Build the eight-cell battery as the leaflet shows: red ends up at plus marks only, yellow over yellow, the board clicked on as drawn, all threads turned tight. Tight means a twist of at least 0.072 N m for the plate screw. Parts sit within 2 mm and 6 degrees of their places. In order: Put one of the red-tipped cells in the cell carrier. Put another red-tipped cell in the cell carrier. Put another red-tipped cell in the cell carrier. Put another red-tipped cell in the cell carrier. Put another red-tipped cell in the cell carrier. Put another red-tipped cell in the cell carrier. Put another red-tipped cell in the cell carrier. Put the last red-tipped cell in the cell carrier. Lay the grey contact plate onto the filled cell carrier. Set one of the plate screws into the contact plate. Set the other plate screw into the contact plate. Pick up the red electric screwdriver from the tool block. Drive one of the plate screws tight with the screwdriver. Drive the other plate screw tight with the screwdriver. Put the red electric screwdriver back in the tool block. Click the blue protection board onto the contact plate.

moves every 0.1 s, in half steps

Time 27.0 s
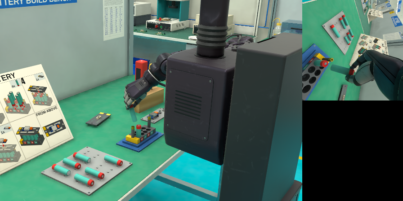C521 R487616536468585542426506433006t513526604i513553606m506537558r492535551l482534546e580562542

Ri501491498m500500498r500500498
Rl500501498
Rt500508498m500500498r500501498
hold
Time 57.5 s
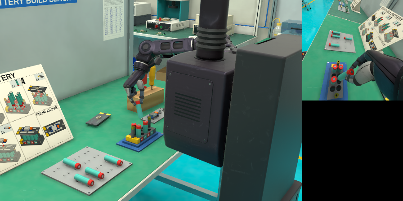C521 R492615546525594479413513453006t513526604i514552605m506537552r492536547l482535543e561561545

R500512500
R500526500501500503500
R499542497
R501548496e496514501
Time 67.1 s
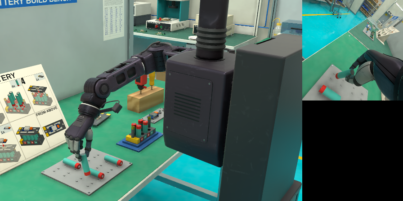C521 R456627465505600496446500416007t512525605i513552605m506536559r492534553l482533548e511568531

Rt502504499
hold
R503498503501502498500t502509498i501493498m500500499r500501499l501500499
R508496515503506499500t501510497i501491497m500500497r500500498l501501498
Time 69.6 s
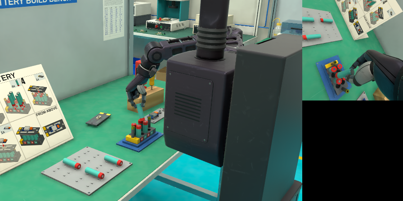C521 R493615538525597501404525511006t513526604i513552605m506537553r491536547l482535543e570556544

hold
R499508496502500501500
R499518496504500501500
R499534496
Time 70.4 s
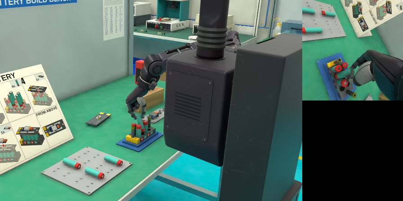C521 R493627538524597503404524511006t513526604i513552605m506537553r491536547l482535543e569558544

R498516499
R498508499503500503500
R499504497506500508500
R506500494511500516500t500509498
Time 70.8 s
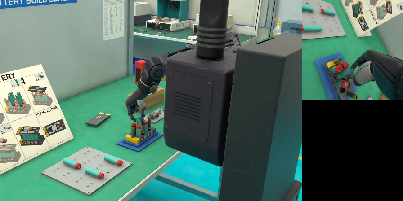C521 R493628538521598505403520511006t513526604i513552605m506537553r491536547l482535543e569560544

R516500491517500525500
R520500486518500529500
R518502485518500529500
R513506487513500519500
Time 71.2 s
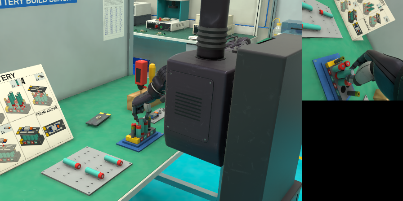C521 R496629536501598517401499513006t513526604i513552605m506537553r491536547l482535543e579564542

R507512492507500511500
R503514497
R501512498
R501506498
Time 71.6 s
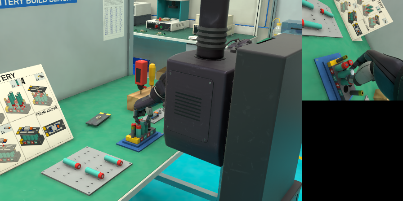C521 R497631536499598519401496513006t513526605i513552605m506537553r491536547l482535543e581565541

hold
hold
hold
Rt501505499i501495499
Rt500499500i500499500
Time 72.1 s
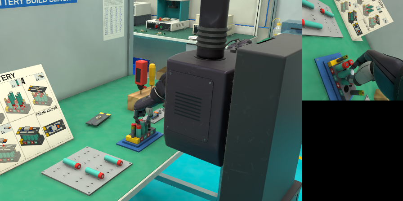C521 R497632536499598519401496513006t513526605i513552605m506537553r491536547l482535543e581565541

Rt500498500i500502500
Rt500497500i500503500
hold
Ri500502500
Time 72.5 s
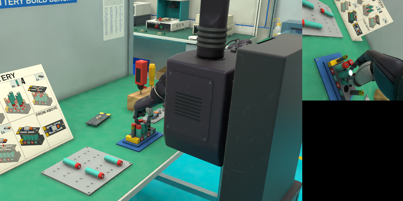C521 R497631536499598519401496513010t513523605i513554606m506537553r491536547l482535543e581565541

Rm500499504r500500503l500500502
Rm500498506r500499503l500499503
Rm499499507r500498506l501498505
Rm500499503r500500504l500499503
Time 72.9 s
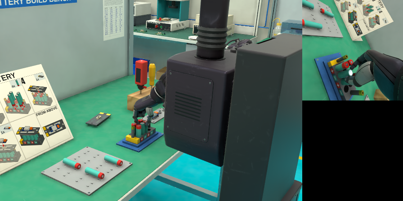C521 R497631536499598519401496513011t513522605i513556606m506536558r491535550l482534546e581565541

Rm500501503r500500503l500500503
Rm500501503r500500502l500500501
Rl501500501
Rl501500501
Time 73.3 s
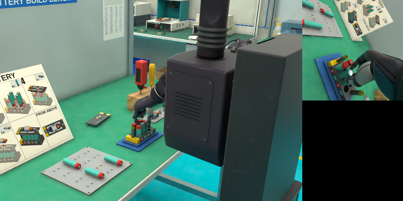C521 R497631536499598519401496513011t513522605i513556606m506536562r491534554l482533548e581565541

R499494497r500500501
R499486497r500500501l500500501
R497476497500498500500
R492470493500494500500t500497500i500504500
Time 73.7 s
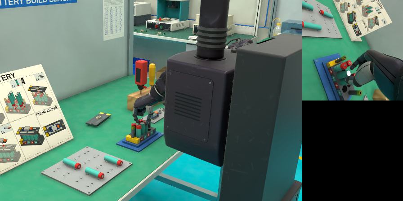C521 R497630536499598519401496513011t513522605i513556606m505537562r491534555l482533549e582565541

R479472482500486500500
R463476471500478500500t500497500i500503500
R445490456501466498500
R430500445501456498500
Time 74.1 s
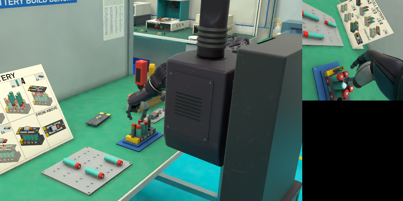C521 R490624530496598519400497497016t512519605i513560606m505537562r491534555l482533550e576563543

R420508437501448498500
R416512436501446498500
R415512433501446498500
R415512433500446500500
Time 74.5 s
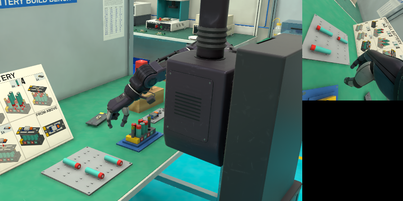C521 R473627517491598517408499460016t512519605i513560606m505537562r491534555l482533550e555561545

R417512432500446500500
R417512434501446498500e376462473
R418514437501448498500
R419518439501454498500
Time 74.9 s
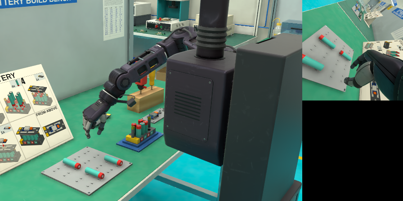C521 R457629506487598513427500432016t512519605i513560606m505537562r491534555l482533550e530557541

R429526440498464499500
R439532448499474502500
R451534458499484502500
R460534468
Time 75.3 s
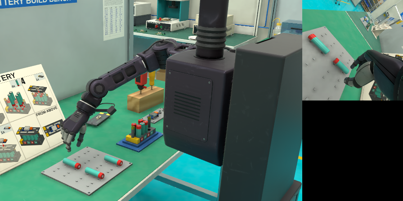C521 R442636493485599509446500416016t512519605i513560606m505537562r491534555l482533550e515567534

R472526476e466516476
R482518484e476506483
R492508491502500501500e490504492
Re500504500
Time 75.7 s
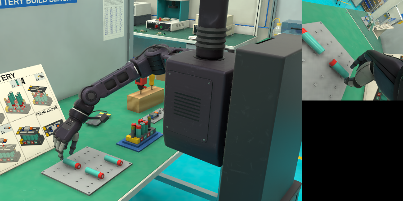C521 R437640490485599509447500415016t512519605i513560606m505537562r491534555l482533550e510570530

R501498498
hold
hold
R501504498t500505499i500496499
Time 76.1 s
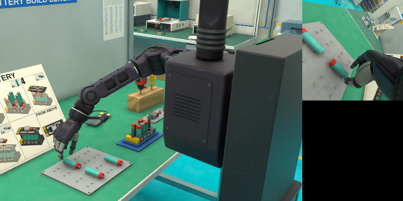C521 R437640490485598509447500415016t512519605i513560606m505537562r491534555l482533550e510570530

R501512498m500500499r500500499l501500499
R501520498t500503499m499500500r500499500l501500500
R501524498t500502500m500500499r500500499l500500499
R501520498m500500498r500500499l500500499
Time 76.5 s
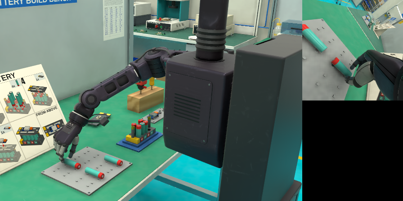C521 R437644490485598509447500415010t513523604i513556605m505537562r491534555l482533549e510573530

R501514498r500500498
R501508498t500498501i500501501m500500501r500500501l500500501
hold
hold
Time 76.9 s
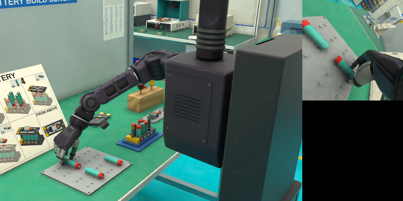C521 R437646490485598509447500415012t513522605i513557606m505536562r491534555l482533549e510575529

Rt500506500i500495500m500500501r500500501
hold
Rt500506500i500494500
Rt500502499i500498499
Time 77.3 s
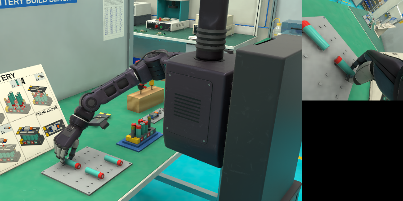C521 R438646490485598509447500415007t512526605i513554606m505536562r491534555l482533550e510575529

Rt500504499i500496499m500500499r500500499
R501500498m500500498r500500498l501500499
Rl501500498
Rm500500498r500500498
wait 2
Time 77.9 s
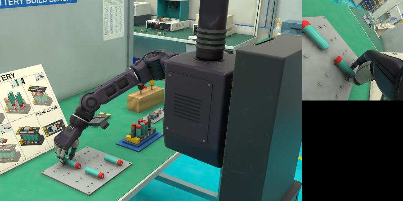C521 R438646490485598509447500415006t512526605i513554606m505537560r492534553l482533548e510575529

R501492498
R503482497497500497500
R506466494494502492500
R510456491492500487500e499472502
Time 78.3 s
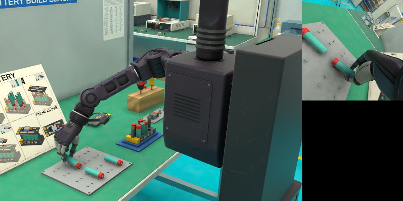C521 R439642490489599507446500416006t512526605i513554606m505537560r492534553l482533548e511573530

R513450487491500484500e499470502
R515450486489500482500
R512450489489500482500
R506452494491500484500
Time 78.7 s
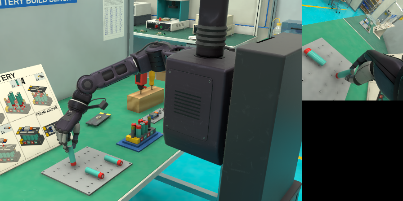C521 R441633488500600500446500416006t512526605i513553606m505537560r492534553l482533548e510568530

R501462496493500489500
R501476498496500494500
R501486498
hold
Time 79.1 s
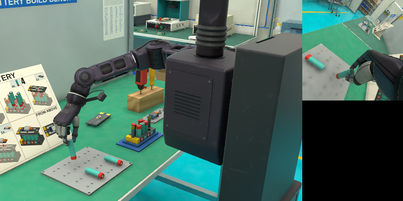C521 R442627488505600496446500416006t512526605i513553606m505537560r492534553l482533548e510566530

R501498498501500498500
hold
hold
R507496504500504500500t501508498i501492498m500500499r500501499l500500499
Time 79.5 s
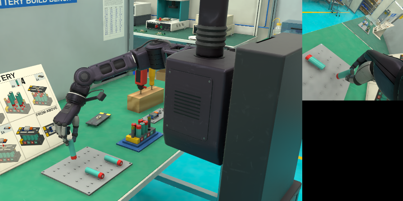C521 R442627488506600496446500416006t512526605i513553606m505537560r492534553l482533548e510566530

R516494514501508498500t501509497i502490497m500500497r500500498l500500498
R530488531503514497500t501511497i502489497e534476524
R540484543504520495500m500500497r500500498l500500498e547468530
R552478558502526494500m500500497r500500498
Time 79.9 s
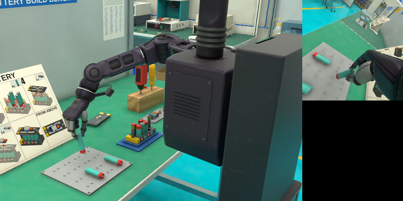C521 R447625494508600497438503421005t512527605i513553606m505537557r492534551l482533546e517562535

R559476564503530492500r500500498l500501498
R563476570505532491500e574464531
R563474570505532491500m500501498r500501498e576462526
R565474570504530493500e582462521
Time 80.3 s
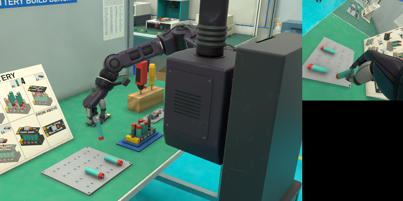C521 R462620510513599497421508439005t512527605i513553606m506537554r492534548l482534544e532555542

R563474570504530493500
R563474570505532491500r500501499l500501499
R563480570503530491500
R563486570503528491500
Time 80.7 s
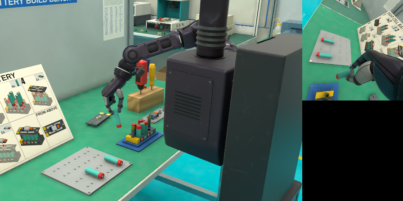C521 R475615526517598497410514458006t512527605i513553606m506538553r492535547l482535543e549550544

R563490570504528493500e567494501
R557496562504524493500e559494499
R548500552504518495500
R533502539503514497500
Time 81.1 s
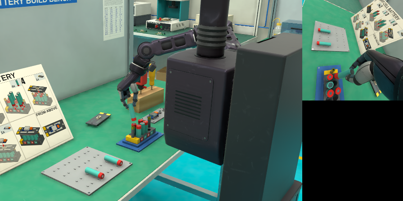C521 R486615538520598496405518474006t512527605i513553606m506538553r492535547l482535543e562550544

R521502524501510496500
R511500510
hold
hold
hold
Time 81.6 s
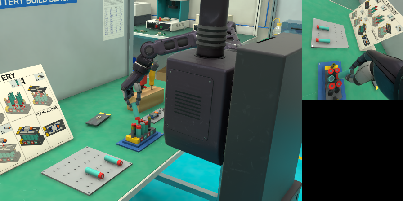C521 R489615541521598495405520477006t512527605i513553606m506538553r492535547l482535543e565550544

hold
R500508500501500503500
R500518500
R503532499
R501542498
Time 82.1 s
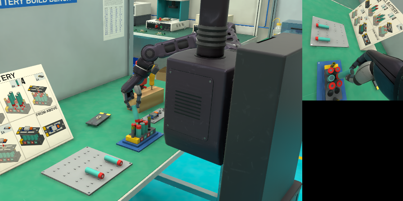C521 R489617541520598496405519477006t512527605i513553606m506538553r492535547l482535543e565552544

R501544498499500502500
R501538498
R501526498
R499516497
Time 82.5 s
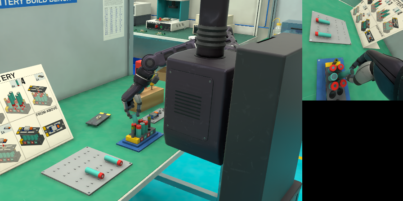C521 R489627541520598495404518477006t512527605i513553606m506538553r492535547l482535543e563556545

R496508499502500501500
R496504499504500506500
R504502495510500514500
R514500490514500522500t502510497r500501500
